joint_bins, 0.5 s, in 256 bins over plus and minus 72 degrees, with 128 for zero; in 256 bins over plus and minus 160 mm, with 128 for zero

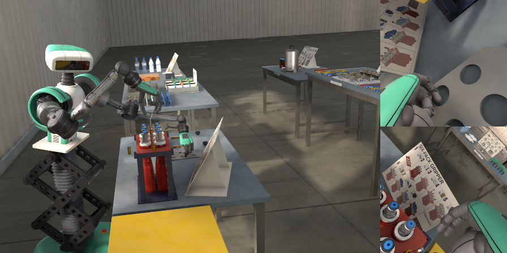R joints 89 54 -41 87 83 -93 -5, 564 -289 411, 0 -1 -100, 84 54 -1, 32, tips 15 23 124, 23 70 125, 7 70 126, -10 40 66, -22 39 60. L joints 52 35 -39 56 84 -69 -71, 590 257 -4, 0 0 -100, -36 93 0, 23, tips 17 -20 107, 17 -73 107, 6 -43 74, -10 -40 66, -22 -39 60. Torso joints 217. Base. Camera 1014 -1834 799, -17 94 -28, 99 16 -5

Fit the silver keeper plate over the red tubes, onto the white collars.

128 128 128 128 128 128 128 86 128 128 128 128 128 128 128 128 128 128 128 128 128 128 128 128 129 128 129 128 128 129 39 129 123 128 128 132 128 128 128 128 128 128 128 128 128 128 128 128 128 128
